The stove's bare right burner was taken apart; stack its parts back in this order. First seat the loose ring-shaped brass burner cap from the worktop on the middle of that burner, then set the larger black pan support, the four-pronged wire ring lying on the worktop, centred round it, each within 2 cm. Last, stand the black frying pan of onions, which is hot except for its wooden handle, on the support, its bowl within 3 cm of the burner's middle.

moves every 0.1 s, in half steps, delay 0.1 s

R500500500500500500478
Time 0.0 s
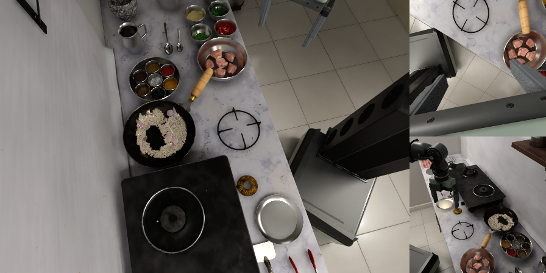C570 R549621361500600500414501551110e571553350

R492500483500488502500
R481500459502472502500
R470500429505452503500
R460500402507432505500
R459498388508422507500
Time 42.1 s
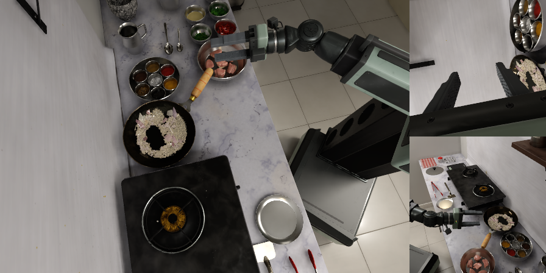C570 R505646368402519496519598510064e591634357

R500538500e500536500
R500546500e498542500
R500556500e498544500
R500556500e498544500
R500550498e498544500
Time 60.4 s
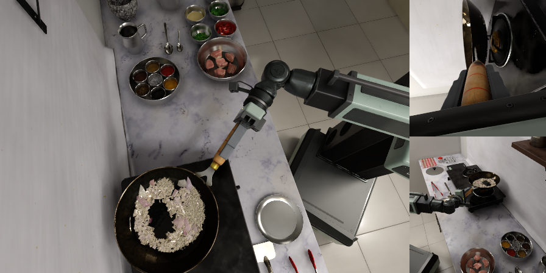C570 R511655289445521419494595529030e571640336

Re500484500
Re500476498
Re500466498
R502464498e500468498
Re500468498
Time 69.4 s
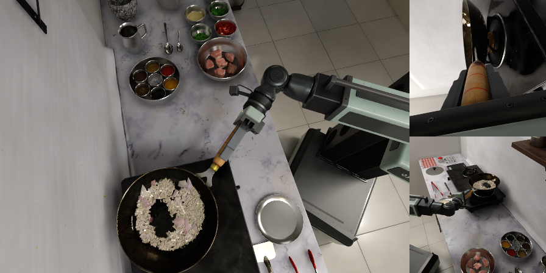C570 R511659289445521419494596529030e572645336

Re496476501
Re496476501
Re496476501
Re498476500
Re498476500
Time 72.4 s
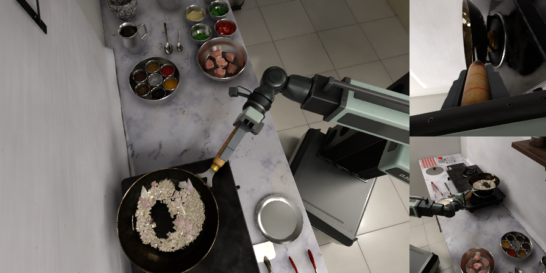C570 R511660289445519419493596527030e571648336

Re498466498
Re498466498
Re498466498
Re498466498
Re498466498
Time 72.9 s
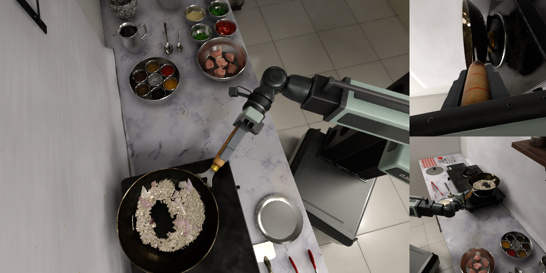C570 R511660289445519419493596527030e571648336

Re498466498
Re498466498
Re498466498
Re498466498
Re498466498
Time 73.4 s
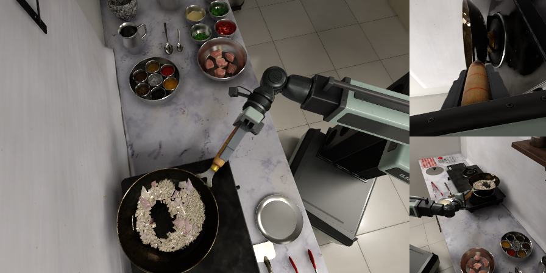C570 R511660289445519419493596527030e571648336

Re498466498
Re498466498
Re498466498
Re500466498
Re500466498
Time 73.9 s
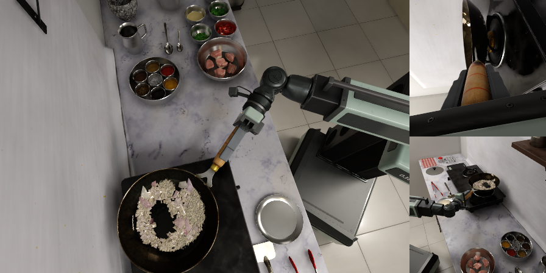C570 R511661289445519419493596527030e571648336

Re500466498
Re500466498
Re500466498
Re500466498
Re500466498
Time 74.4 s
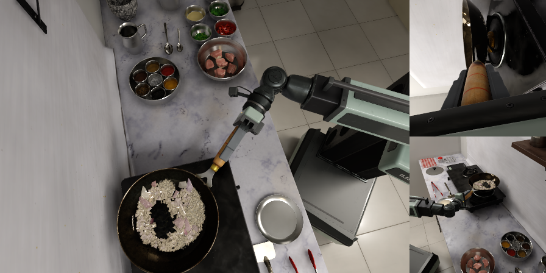C570 R511661289445519419493596527030e571648336

Re500466498
Re500466498
Re500466498
Re500466498
Re500466498
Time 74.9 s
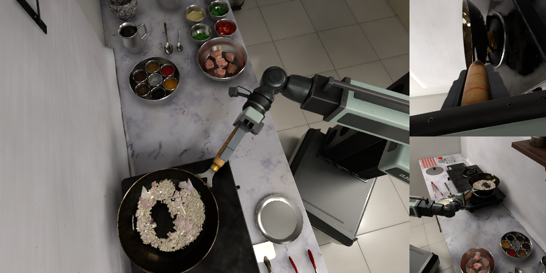C570 R511661289445519419493596527031e571648336

Re500466498
Re500466498
Re500466498
Re500466498
Re500466498
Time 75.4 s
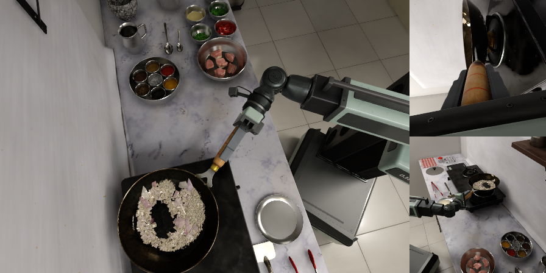C570 R511661289445519419493596527031e571648336

Re500466498
Re500466498
Re500466498
Re500466498
Re500466498
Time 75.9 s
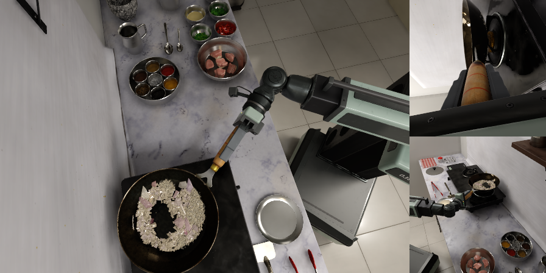C570 R511661289445519419493596527031e571648336

Re500466498
Re500466498
Re500466498
Re500466498
Re500466498
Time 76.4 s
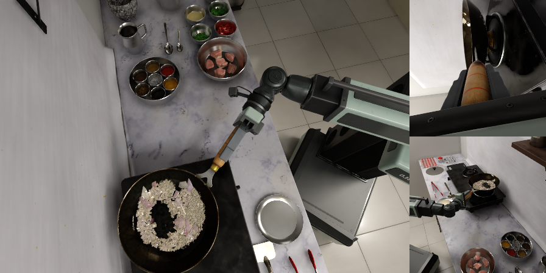C570 R511661289445519419493596527031e571648336

Re500466498
Re500466498
Re500466498
Re500466498
Re500466498
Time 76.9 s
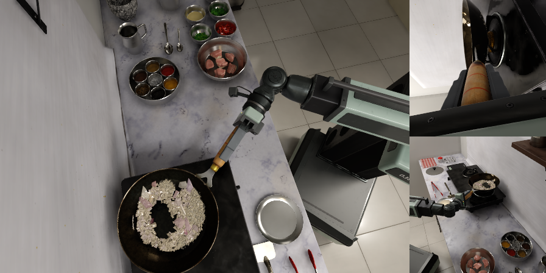C570 R511661289445519419493596527031e571648336

Re500466498
Re500466498
Re500466498
Re500466498
Re500466498
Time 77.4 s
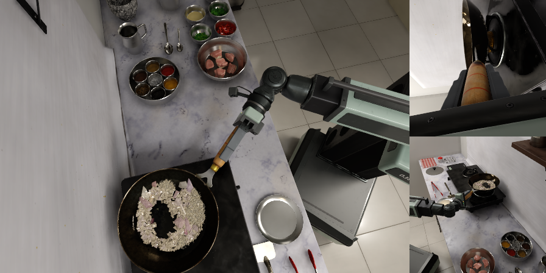C570 R511661289445520419493596528031e571648336

Re500466498
Re500466498
Re500466498
Re500466498
Re500466498
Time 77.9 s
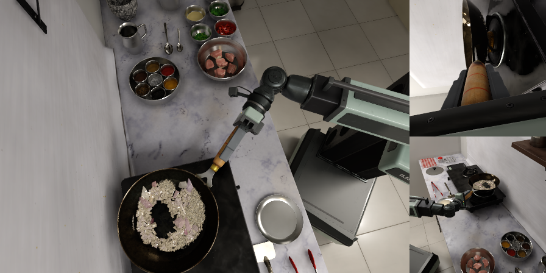C570 R511661289445519419493596527031e571648336

Re500466498
Re500466498
Re500466498
Re500466498
Re500466498
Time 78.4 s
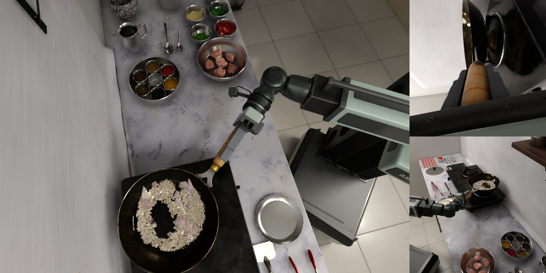C570 R511661289445520419493596528031e571648336

Re500466498
Re500466498
Re500466498
Re500466498
R502496502
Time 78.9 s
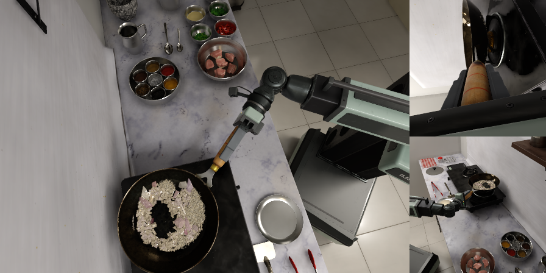C570 R511661289445519419493596527031e571648336

Re500498500
Re500490500
R500476498490500510500e498476498
Re498476498
Re498476498
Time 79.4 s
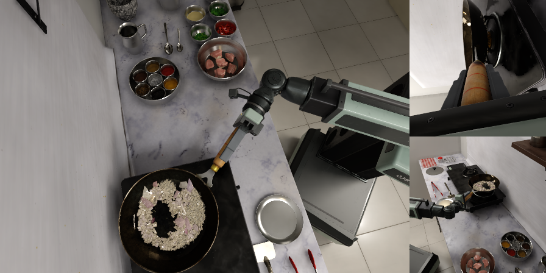C570 R511663289445519419493596527030e572651336

Re498476498
Re498476498
Re498476498
Re498476498
Re498476498
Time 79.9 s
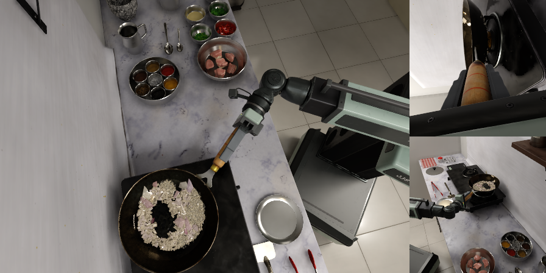C570 R511663289445519419492596527030e571651336

Re498476498
Re498476498
Re498476498
Re498476498
Re498476498
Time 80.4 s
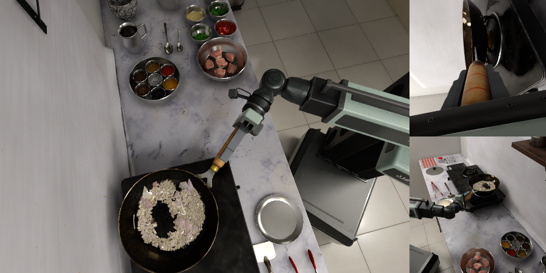C570 R511663289445519419492596527030e571651336

Re498476498
Re498476498
Re498476498
Re498476498
Re498476498
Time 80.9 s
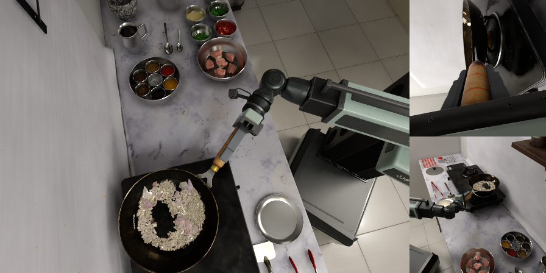C570 R511663289445519419492596527030e571651336

Re498476498
Re498476498
Re498476498
Re498476498
Re498476498
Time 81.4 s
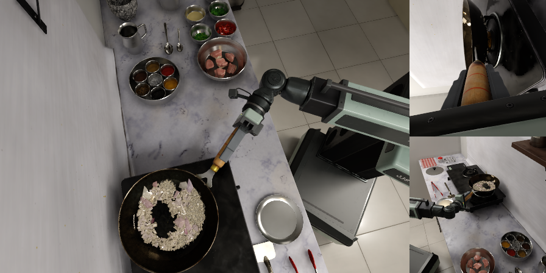C570 R511663289445519419492596527030e571651336

Re498476498
Re498476498
Re498476498
Re498476498
Re498476498
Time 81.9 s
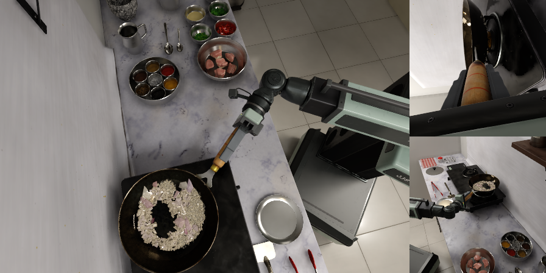C570 R511663289445519419492596527030e571651336

Re498476498
Re498476498
Re498476498
Re498476498
Re498476498
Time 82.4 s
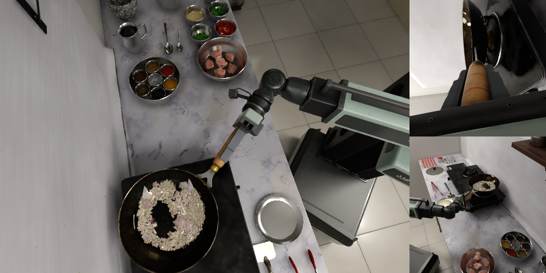C570 R511663289445519419492596527030e571651336

Re498476498
Re498476498
Re498476498
Re498476498
Re498476498
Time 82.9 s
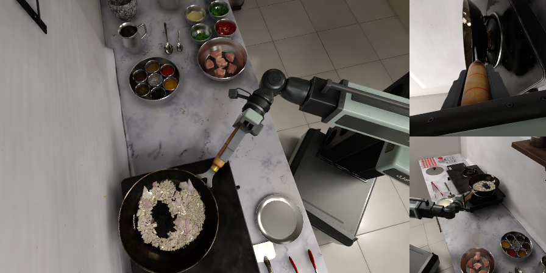C570 R511663289445519419492596527030e571651336

Re498476498
Re498476498
Re498476498
Re498476498
R502476500490500508540e498476498
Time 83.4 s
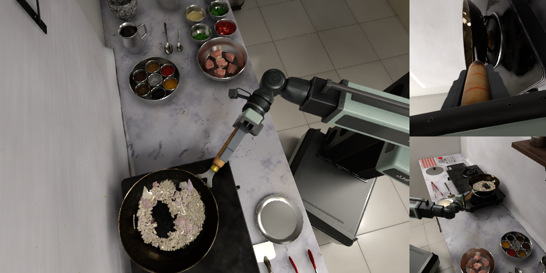C570 R511663289445519419492596527030e571651336

R500478500502500498540e498476498
R500478500502500500540e498476498
R500482500500500502540
R502490500497500503540
R502494500496500501533
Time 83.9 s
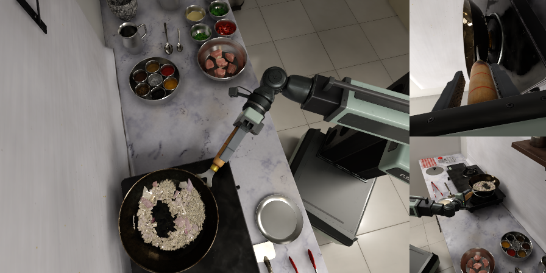C570 R511661289445521419494596529063e571647336

hold
hold
hold
R504498507500500502500
R510496516
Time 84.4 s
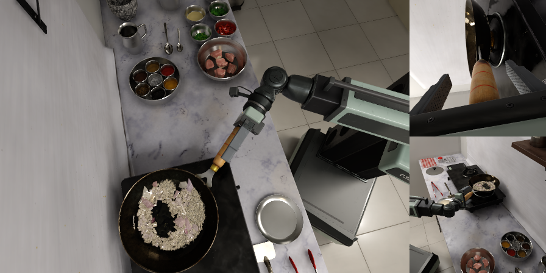C570 R511661289445519419494596527096e572648336

R521492530498500502500
R532488544495498503500
R544484562493498504500
R553480576493500504500
R557478582493500506500
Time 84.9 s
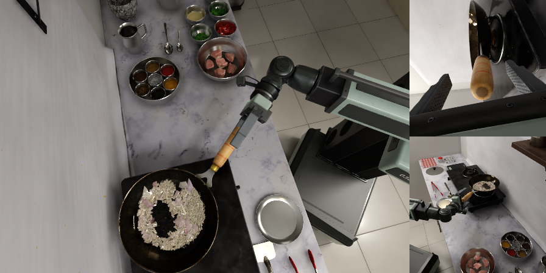C570 R518658300445516418491597524096e578648345

R559478583493500506500
R553484576495500503500
R545492564
R531498549
R521500530500498500500
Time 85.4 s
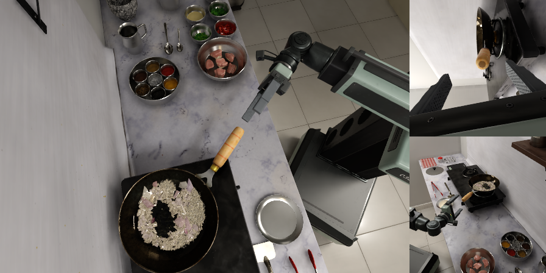C570 R533654321444509418488597519096e590648362

R511500514
hold
hold
hold
hold
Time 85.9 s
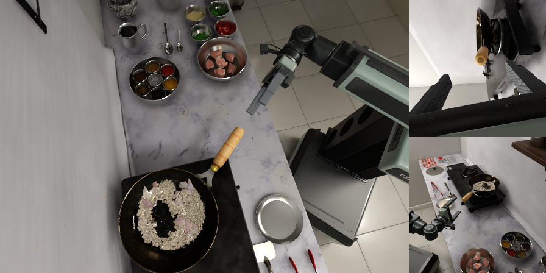C570 R535654325445509417487597519096e592648365

hold
hold
R498500500
hold
hold
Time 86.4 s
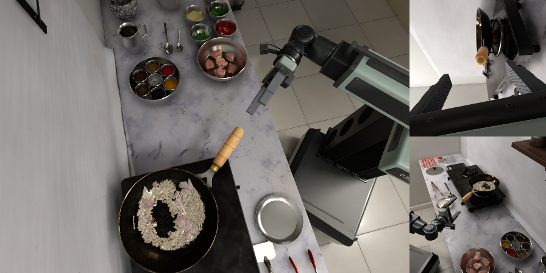C570 R535654325445509417487597519096e592648366

hold
hold
hold
hold
hold
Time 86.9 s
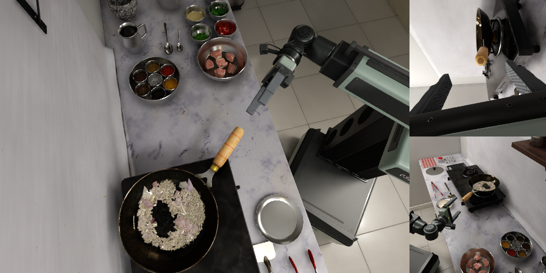C570 R535654325445509417487597519096e592648366

hold
hold
hold
hold
hold
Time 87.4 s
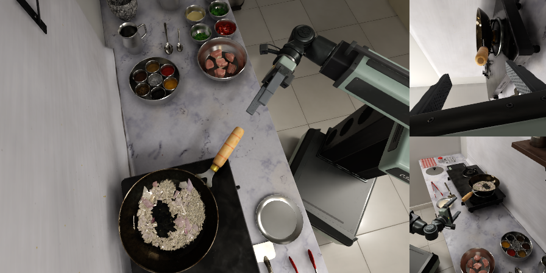C570 R535654325445509417487597519096e592648366

hold
hold
hold
hold
hold
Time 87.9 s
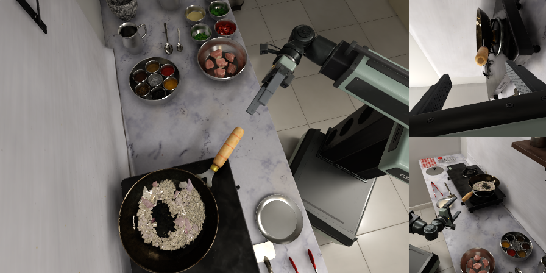C570 R535654325445509417487597519096e592648366

hold
hold
hold
hold
hold
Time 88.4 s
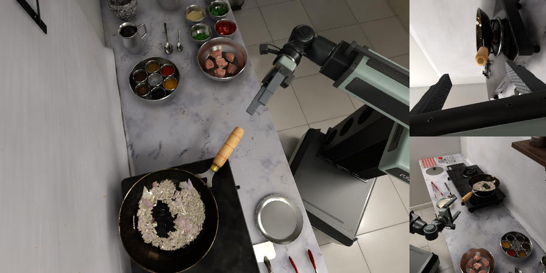C570 R535654325445509417487597519096e592648366

hold
hold
hold
hold
hold
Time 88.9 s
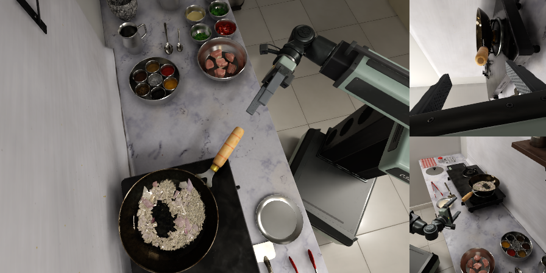C570 R535654325445509417487597519096e592648366

hold
hold
hold
hold
hold
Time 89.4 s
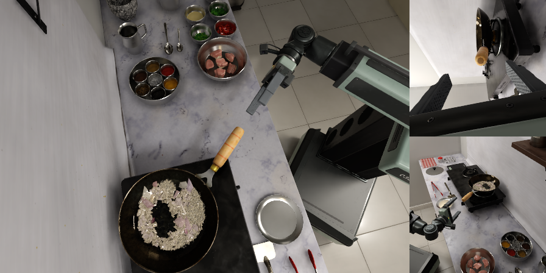C570 R535654325445509417487597519096e592648366

hold
hold
hold
hold
hold
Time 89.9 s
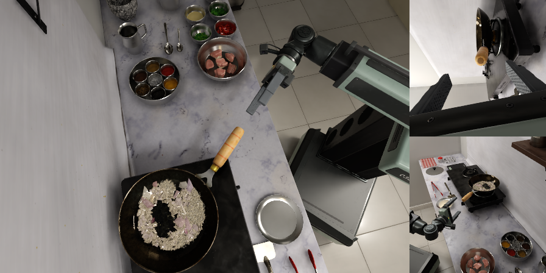C570 R535654325445509417487597519096e592648366

hold
hold
hold
hold
hold
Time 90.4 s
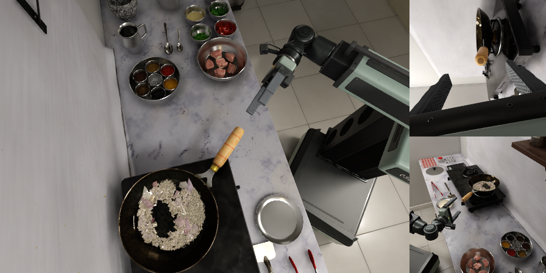C570 R535654325445509417487597519096e592648366

hold
hold
hold
hold
hold
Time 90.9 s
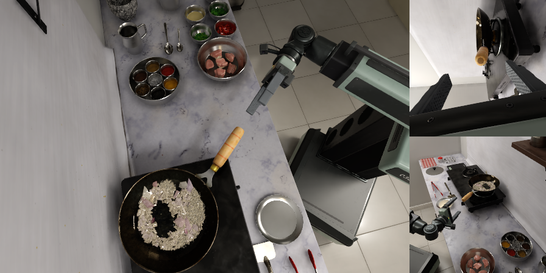C570 R535654325445509417487597519096e592648366

hold
hold
hold
hold
hold
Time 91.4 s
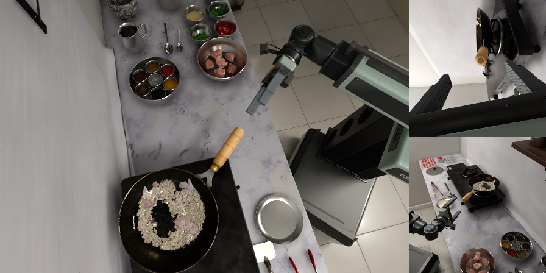C570 R535654325445509417487597519096e592648366

hold
hold
hold
hold
hold
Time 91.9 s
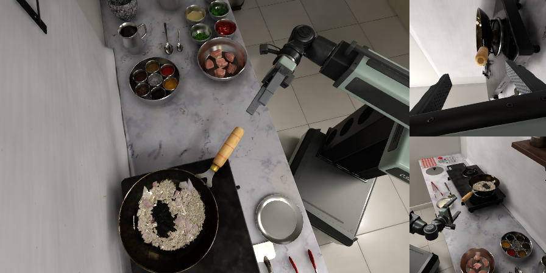C570 R535654325445509417487597519096e592648366

hold
hold
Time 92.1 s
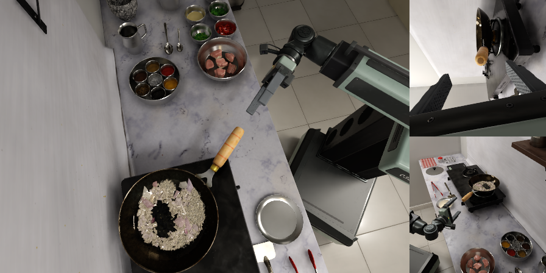C570 R535654325445509417487597519096e592648366

hold
hold
hold
hold
hold
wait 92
done
